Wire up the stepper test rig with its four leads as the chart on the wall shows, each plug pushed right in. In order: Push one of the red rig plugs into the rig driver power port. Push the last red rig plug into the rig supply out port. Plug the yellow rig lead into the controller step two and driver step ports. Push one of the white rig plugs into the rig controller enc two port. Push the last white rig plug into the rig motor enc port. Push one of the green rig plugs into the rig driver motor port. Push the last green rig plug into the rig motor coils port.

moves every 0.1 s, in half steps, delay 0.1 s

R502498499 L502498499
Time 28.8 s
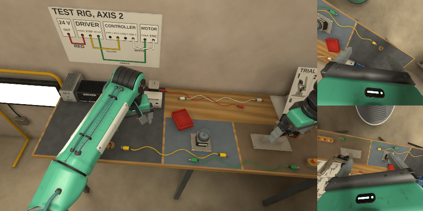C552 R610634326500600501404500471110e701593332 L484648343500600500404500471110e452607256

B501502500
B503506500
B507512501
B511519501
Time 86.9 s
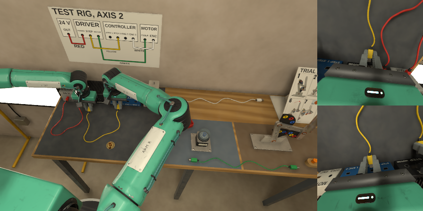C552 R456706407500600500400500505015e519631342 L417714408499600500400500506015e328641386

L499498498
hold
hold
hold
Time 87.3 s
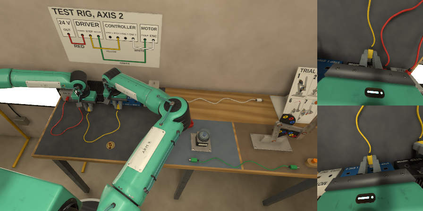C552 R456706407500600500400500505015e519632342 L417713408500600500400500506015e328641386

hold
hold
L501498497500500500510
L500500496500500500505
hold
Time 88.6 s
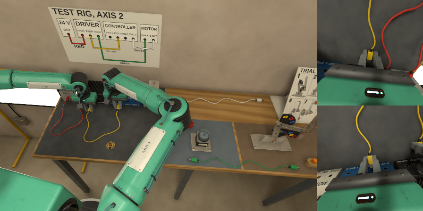C552 R456706407500600500400500505015e519631342 L417716408500600500400500506020e328642386

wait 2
L499498498500500500497
hold
L499498498500500500482
hold
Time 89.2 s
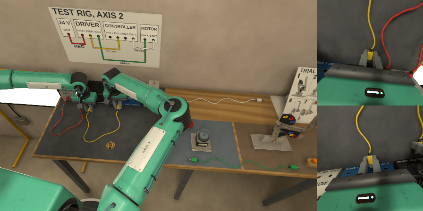C552 R456706407500600500400500505015e519631342 L417716408500600500400500506017e328642386

hold
hold
L501492497
L501482497
L500470500
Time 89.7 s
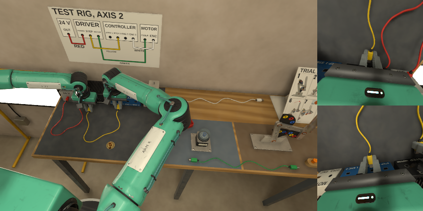C552 R456706407500600500400500505015e519631342 L417715408500600499400500506015e328642386

L500460500
L499462503
L501474509
L501486509
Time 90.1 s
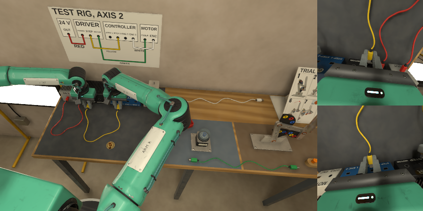C552 R456706407500600500400500505015e519631342 L417708408500600500400500506015e327639386

hold
L500498500
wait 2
R500500496
R499504494
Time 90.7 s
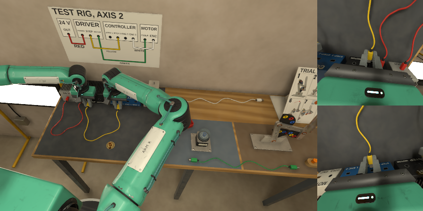C552 R456706407500600500400500505015e519631342 L417707410500600499400500506015e328638386

R500508493
R499508491
R499508491500502500500
R499508491
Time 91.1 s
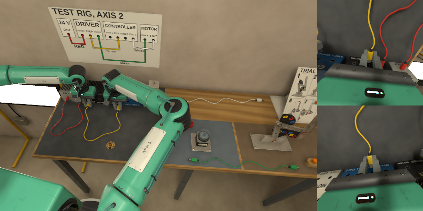C552 R456708406500600500400500505015e520632342 L417707410500600499400500506015e328638386

R500508493
R499510494
R500510496
R500510496
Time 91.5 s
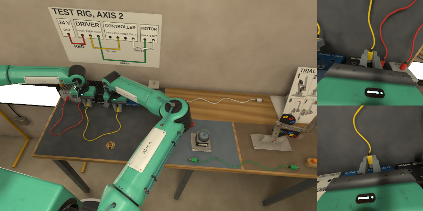C552 R456710405500600500400500506015e520633342 L417707410500600499400500506015e328638386

R500508496
R501510497
R501510497
R499510498
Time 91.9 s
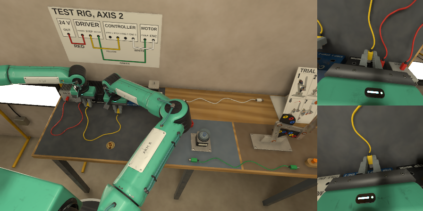C552 R456713404500600500400500506015e520634342 L417707410500600499400500506015e328638386

R499498498
hold
hold
hold
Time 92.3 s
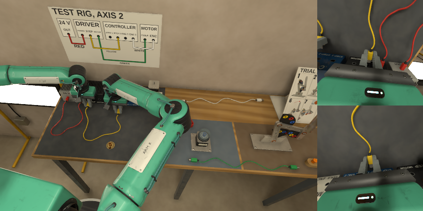C552 R456713404500600500400500506015e520635342 L417707410500600499400500506015e328638386

hold
hold
R501498497500500500510
R501500497500500500505
R499500498
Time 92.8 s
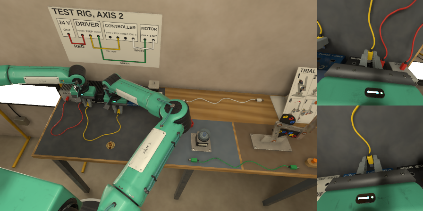C552 R456713404500600500400500506022e520635342 L417707410500600499400500506015e328638386

hold
hold
R501502497
R501506497
R501508497
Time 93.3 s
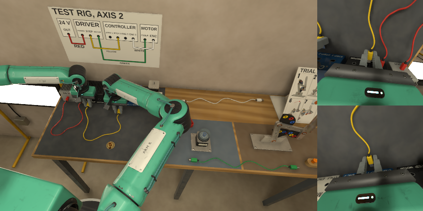C552 R455713404500600500400500506020e520635342 L417707410500600499400500506015e328638386

R499506498
hold
hold
R499500498500500500497
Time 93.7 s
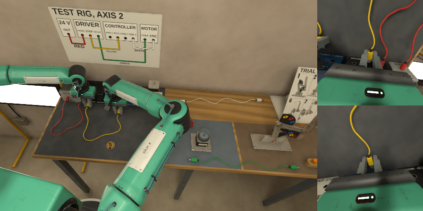C552 R456715404500600500400500506020e520636342 L417707410500600499400500506015e328638386

hold
R499500498500500500483
hold
hold
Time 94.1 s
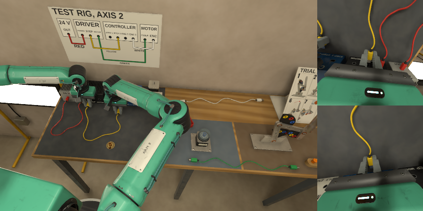C552 R455715404500600500400500506015e520636342 L417707410500600499400500506015e328638386

R501494497
R501482497
R500466500
R500456500
R500462504
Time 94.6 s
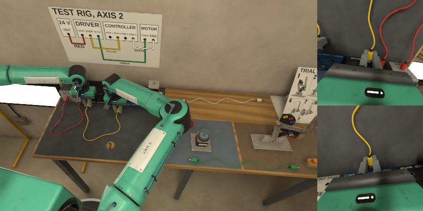C552 R455713404500600500400500506015e520634342 L417707410500600499400500506015e328638386

R501476509
R501488509
R500494504
hold
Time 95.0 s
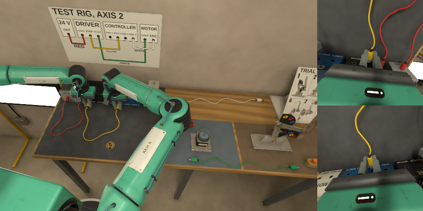C552 R456706406500600500400500506015e520632342 L417707410500600499400500506015e328638386

hold
R499498498
R499500503 L499498503
R500500507 L501500509
R499500510503500501500 L502500511502498499500
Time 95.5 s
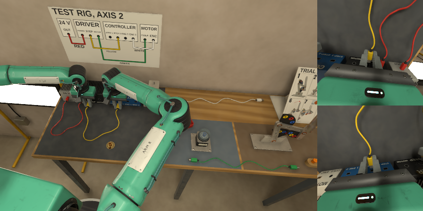C552 R455706407500600500400500506015e519632342 L417707410500600499400500506015e328638386

R499500510 L502500508
R501500509 L501498509
R501498509 L502498511
R501498509 L502498511
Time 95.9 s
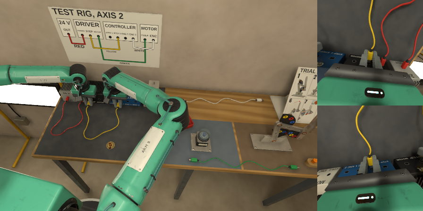C552 R455707409500600501400500506015e518633343 L417707412500600500400500505015e328639386

R501498509502500499500 L501498509503500501500
R502498511 L500498512
R501498513 L499498514
R500498516503500501500 L500498516
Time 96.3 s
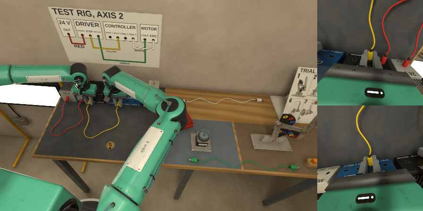C552 R456707411500600501400500506015e517633344 L417707414500600500400500506015e330639386

R500500516 L501498518503500498500
R502500520504500500500 L501498521
R502500522 L501498525504500500500
R501500518
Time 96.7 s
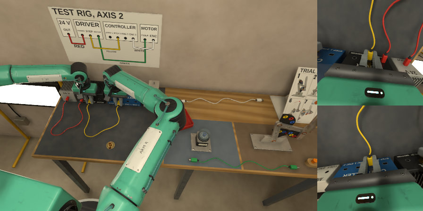C552 R456707413500600501400500506015e516634344 L418707416500600500400500506015e330639386

L501498518506500499500
hold
hold
R500498507503500501500 L500498507502500499500
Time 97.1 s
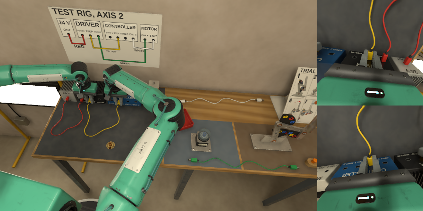C552 R456706413500600500400500506015e515634345 L418707416499600500400499506015e331639386

R500498500501500502511 L500498500500500500511
R499498498 L499498498
L499498494502500499500
hold
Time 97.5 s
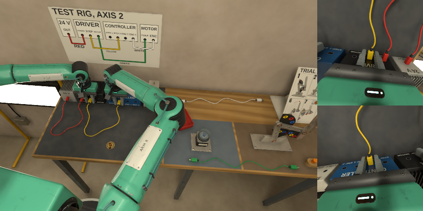C552 R456707414500600500400500506026e516634345 L418708417499600499400499506026e331639386

R500492493 L499492494
R500486493 L500486496
R499474491 L500474493
R499448482 L499448482
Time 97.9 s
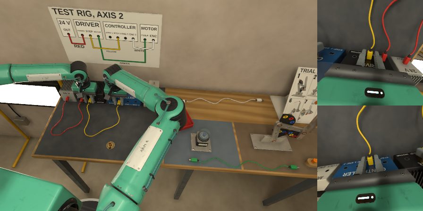C552 R456705413500600501400500506026e516633344 L417706416500600500400500506026e330639386

R498426469e512458488 L498426469
R497410451e522446478 L498412450
R496410438 L496412435
R494420431 L494420431
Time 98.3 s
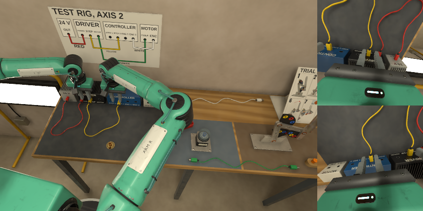C552 R455690405500600501400500506026e520624340 L417691408500600500400500506026e327632385

R495434436 L496434435
R498456453 L498456453e494470494
R499474470 L499472470e498480497
R501488486 L498486485
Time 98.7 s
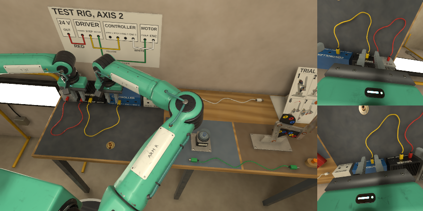C552 R454678393500600501400500506026e526616335 L416678397500600501400500506026e324624383

R499496494
hold
hold
hold
hold
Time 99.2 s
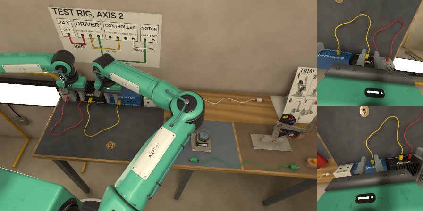C552 R454677392500600501400500506026e526616334 L416677396500600500400500506026e324623383

B500498500
B502491500
B504480500
B505469500
B506459500
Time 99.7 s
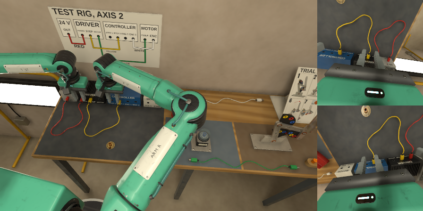C552 R457677392500600501400500506026e530616334 L419677396500600500400500506026e327623383

B508451499
B510445499
B511440500
B511435500
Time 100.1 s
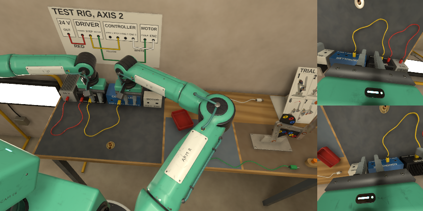C552 R479677390500600501400500506026e551616332 L440677394500600500400500506026e348623382

B511433499
B511431499
B511432500
B511436500
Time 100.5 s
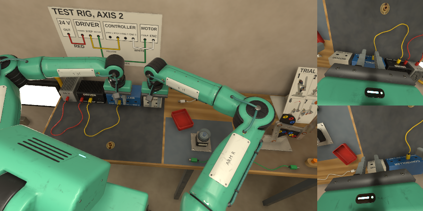C552 R507677388500600501400500506026e579616329 L469677391500600500400500506026e376623379

B510441499
B509447499
B508455500
B506464500
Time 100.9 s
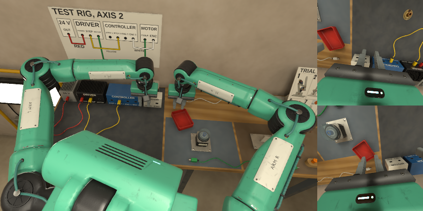C552 R534677386500600501400500506026e605616327 L495677389500600500400500507026e402623377

B504474499
B503484499
hold
hold
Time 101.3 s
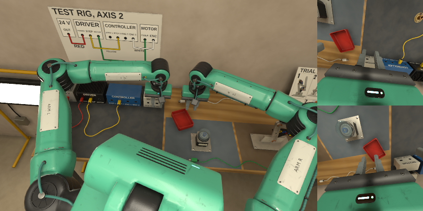C552 R546677384500600501400500507026e617616326 L508677388500600500400500507026e414623376

hold
hold
hold
hold
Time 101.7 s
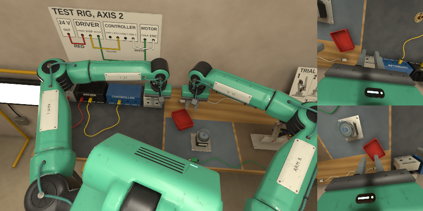C552 R545677385500600501400500507026e617616326 L507677388500600500400500507026e415623376

hold
hold
R513500502500506500500 L504500502500492500500
R530502508500516500500 L512502509500484500500
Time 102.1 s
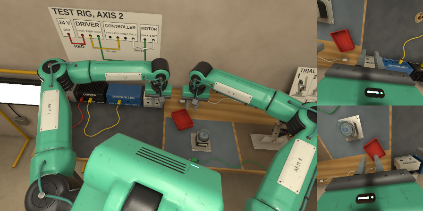C552 R546677385500600501400500507026e617616326 L507677388500600500400500507026e415623376

R557504518500530500500 L523506519500470500500
R582508529499542498500 L531510528502456499500
R600510536499552498500 L537514536502446499500
R608510538500558500500 L541514538500440500500
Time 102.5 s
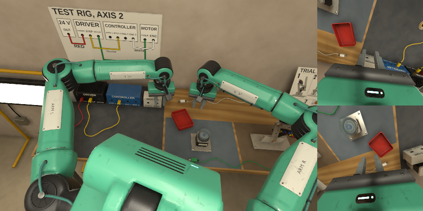C552 R556678389500600500404500527026e622617323 L511679392500600500401500485026e419623377

R614510540500562500500e526508478 L544514539500438500500
R616510539502560499500 L544514539503438501500
R614508540502560499500 L542514540503438501500
R611510539502560499500 L539512539502438499500e553506504
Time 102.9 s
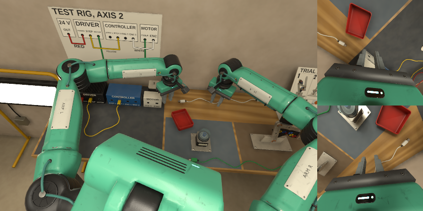C552 R580681398500600500424500565026e628619318 L521682401499600500417499444026e430625379

R615510542501562497500 L540514541502436499500e557504502
R611510539499560498500 L540514541502438499500
R599510535499554498500 L542514540502440499500
R585508531502548499500 L540516541502440499500
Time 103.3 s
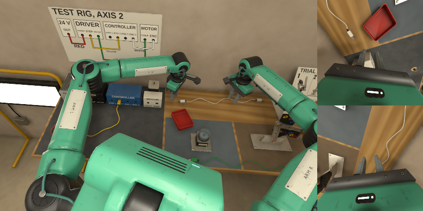C552 R602683405500600500455500589026e630622317 L529685409499600499447499415026e442626379

R562504522502534499500 L543522542503440501500
R538502513501522497500 L544530544503444501500
R515498505501510497500 L543544542502460499500
L536552537502476499500
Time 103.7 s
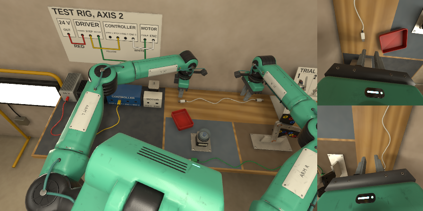C552 R619685412500600500486500599026e628625319 L540691419499600499493499400026e456629378

L525546527502488499500
L516530516
L504514507
L500504500
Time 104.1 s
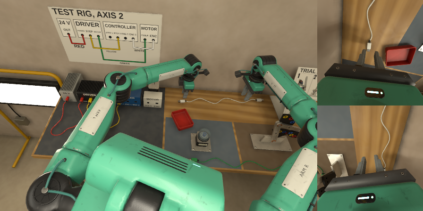C552 R620685412500600500487500599026e628625319 L546700426500600499505499400026e467636376

hold
hold
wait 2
L496496498
L494496497
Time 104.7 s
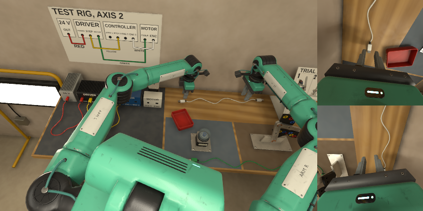C552 R620685412500600500487500599026e628625319 L546701426500600500504500400026e468637376

R496496498
hold
hold
hold
L499512498502496499500
